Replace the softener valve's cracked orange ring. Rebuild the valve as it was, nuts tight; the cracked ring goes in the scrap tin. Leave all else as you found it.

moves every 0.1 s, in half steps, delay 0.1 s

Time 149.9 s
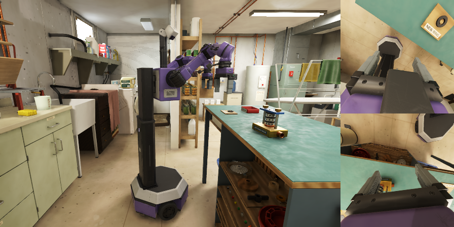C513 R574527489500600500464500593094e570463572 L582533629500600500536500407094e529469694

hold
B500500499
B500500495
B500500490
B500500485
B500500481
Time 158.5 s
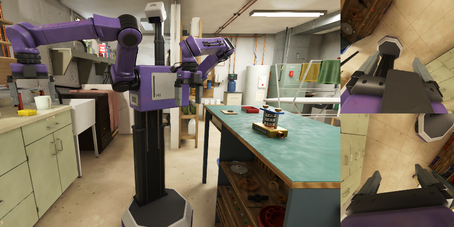C513 R386527398500600500582500557094e466463423 L524533426500600500418500443094e575469493

B541504570
R499498504 B539503565
B536503560
L497500500 B533503556
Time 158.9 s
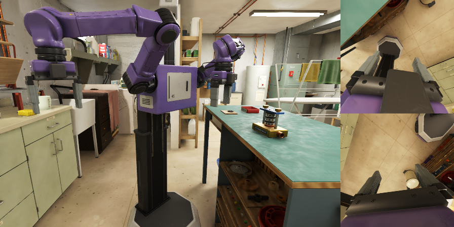C513 R426527368500600500568500573094e499463409 L556533424500600500432500427094e590469500

B530502550
R498498503 B526502542
B522502536
B519502531
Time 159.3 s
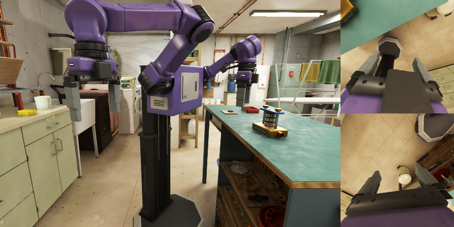C513 R459527351500600500556500583094e524463403 L578533426500600500444500417094e601469507

B515501523
R496500502 L497498500 B511501516
L497498498 B506501510
B502501506
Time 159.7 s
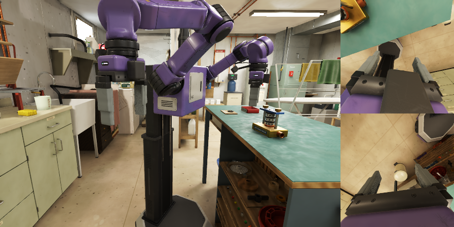C513 R476527345500600500549500587094e537463402 L589533429500600500450500413094e605469511

hold
hold
hold
hold
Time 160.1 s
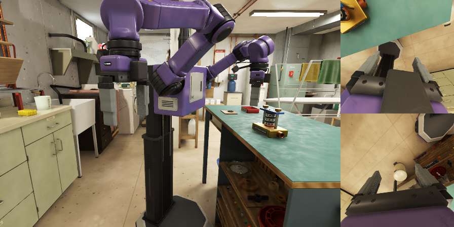C513 R477527345500600500549500587094e538463402 L589533429500600500451500413094e606469511

hold
hold
hold
B500500501
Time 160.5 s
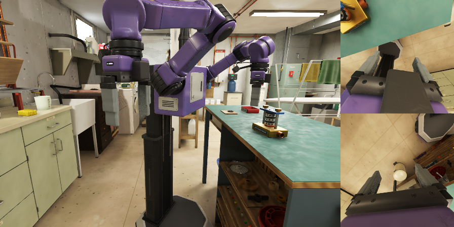C513 R478527345500600500548500587094e539463402 L590533429500600500451500413094e606469511

B500500511
B500500528
R504498501 L503500502 B500500546
B500500556
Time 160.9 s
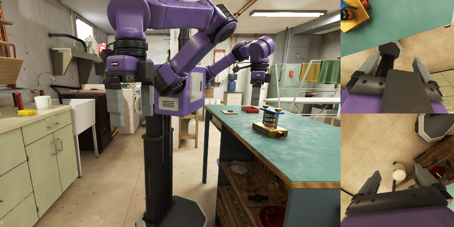C513 R482528343500600500546500589094e542463403 L592533431500600500454500411094e605469514

B500500556
B500500546
B499500528
hold
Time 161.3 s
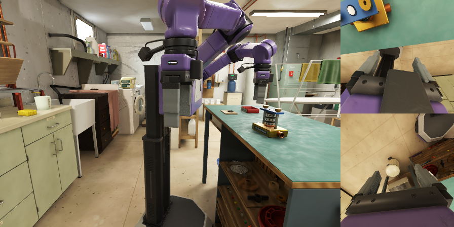C513 R507527342500600500531500595094e556463409 L602533446500600500468500405094e602469529

R492502497 L494500495
hold
L500500500
hold
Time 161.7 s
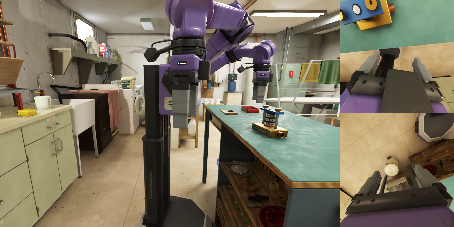C513 R509527341500600500530500595094e557463410 L602533447500600500470500405094e601469531

hold
hold
hold
R507502500500502497500 L509500514500496500500
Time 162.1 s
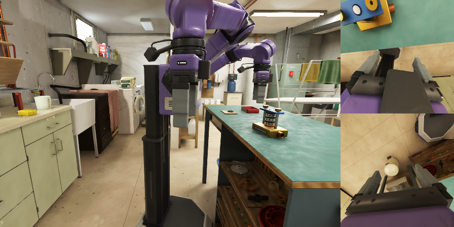C513 R509527342500600500530500595094e557463410 L602533447500600500470500405094e601469531

R519506501499502494500 L521502532500492500491
R539512504498504489500 L542504565500486500500
R559516503497508483496 L558504591500480500494
R584520506498512476500 L569506609500474500500
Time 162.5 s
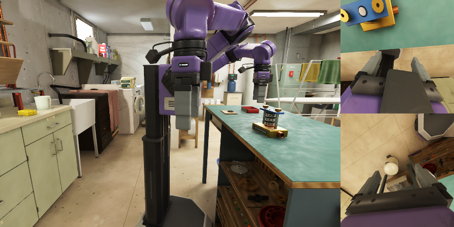C513 R511528341503600500531500595094e558463410 L605533451500600500473500404085e602469535

R606522510497514470497 L574506617500472500493
R624520513496514468500 L574508617500472500500
R633516517497514466500 L575508618502472501494
R638512520499514467500 L575508618502472501500
